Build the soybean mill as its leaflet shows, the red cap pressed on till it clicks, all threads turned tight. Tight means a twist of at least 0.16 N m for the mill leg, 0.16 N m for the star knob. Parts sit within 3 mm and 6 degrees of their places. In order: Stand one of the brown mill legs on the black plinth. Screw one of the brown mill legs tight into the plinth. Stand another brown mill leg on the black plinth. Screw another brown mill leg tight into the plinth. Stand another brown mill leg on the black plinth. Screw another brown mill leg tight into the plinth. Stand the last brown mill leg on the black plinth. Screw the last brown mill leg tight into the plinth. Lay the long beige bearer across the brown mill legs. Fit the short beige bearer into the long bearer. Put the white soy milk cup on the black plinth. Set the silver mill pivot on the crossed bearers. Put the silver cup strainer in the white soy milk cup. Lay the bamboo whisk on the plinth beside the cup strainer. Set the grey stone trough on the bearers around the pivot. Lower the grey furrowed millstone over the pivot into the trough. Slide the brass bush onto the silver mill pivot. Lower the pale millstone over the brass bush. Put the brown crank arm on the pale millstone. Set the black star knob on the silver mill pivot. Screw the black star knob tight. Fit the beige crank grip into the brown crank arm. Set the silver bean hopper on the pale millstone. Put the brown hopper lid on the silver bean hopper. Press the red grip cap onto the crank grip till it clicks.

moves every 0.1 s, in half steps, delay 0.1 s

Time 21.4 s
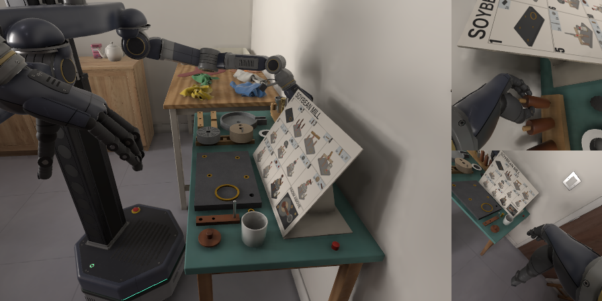C531 R452552328500600500594500534096t515488623i521606624m504606625r487607622l472604602e381550349 L572609493525595517442501581023t515472624i524434626m506433625r490460561l479461556e481564547

L415458524493480490500r500499497l500500498
L396458511494474492500
L387468486495470498500
L388482464497468503500r500499498l500499498
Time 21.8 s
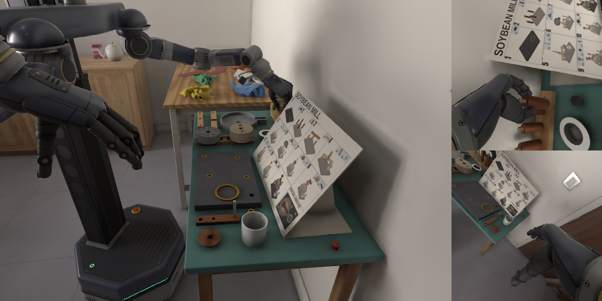C531 R452552328500600500594500534096t515488623i521606624m504606625r487607622l472604602e381550349 L556601497530594517432508573023t515472624i524434626m506433625r490460558l479461554e472567565

L394496444500470511500e516500476
L401506430502472514500e533496451
L407514423503474516500r500499499l500499499e539500430
L408520420502476514500e538506418
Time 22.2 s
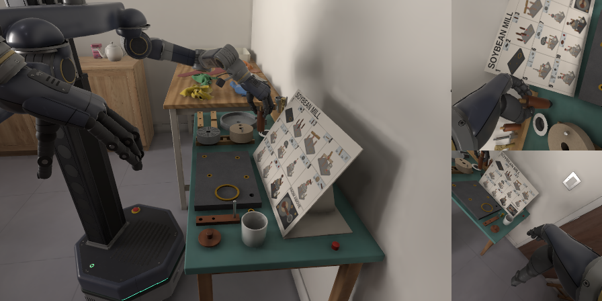C531 R452552328500600500594500534096t515488623i521606624m504606625r487607622l472604602e381550349 L530600484518596522415504553023t515472624i524434626m506433625r490459557l478460552e473568562

L419522424502482510500e532508418
L433524431502488505500r499499499l500499500e524508424
L451526443504494500500e516508436
L465524456505500496500e509508450
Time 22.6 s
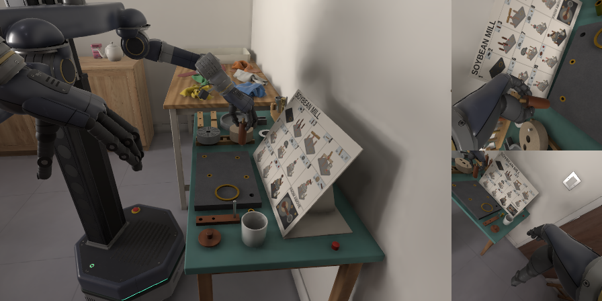C531 R452552328500600500594500534096t515488623i521606624m504606625r487607622l472604602e381550349 L515604469510596525410498543023t515472624i524434626m506433625r490458556l478459551e480570545

L479520472502504495500e504506470
L491516484501504497500
L495512493
L497508499
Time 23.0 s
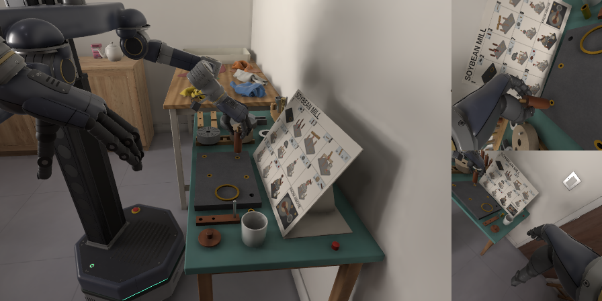C531 R452552328500600500594500534096t515488623i521606624m504606625r487607622l472604602e381550349 L510609462513595528410499544023t515472624i524434626m506433625r490457556l478458551e481571538

L498504501499500498500
hold
hold
L500502504497500499500
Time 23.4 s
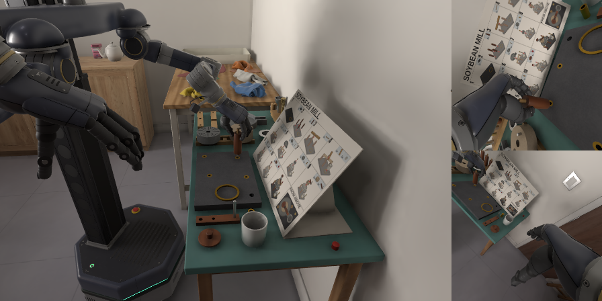C531 R452552328500600500594500534096t515488623i521606624m504606625r487607622l472604602e381550349 L510610461514595528410500544023t515472624i524434626m506433625r490457556l478458551e481572537

L500506504494500501500
L498506505494500501500
L498506505493500499500
L499506503
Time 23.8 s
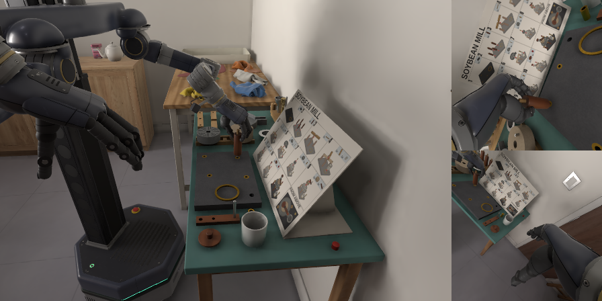C531 R452552328500600500594500534096t515488623i521606624m504606625r487607622l472604602e381550349 L510612462514596524410502544023t515472624i524434626m506433625r490457556l478458551e480573539

L499506503
L499506503
L499506503
L499504503
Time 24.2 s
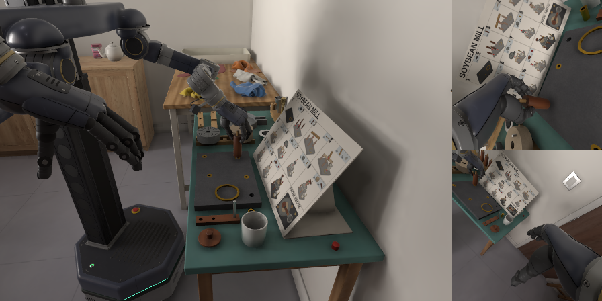C531 R452552328500600500594500534096t515488623i521606624m504606625r487607622l472604602e381550349 L510613462514596523410503544023t515472624i524434626m506433625r490457556l478458551e479575540

hold
Lt503484495i499509497
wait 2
L499502503500520500500
L497502503500542500500
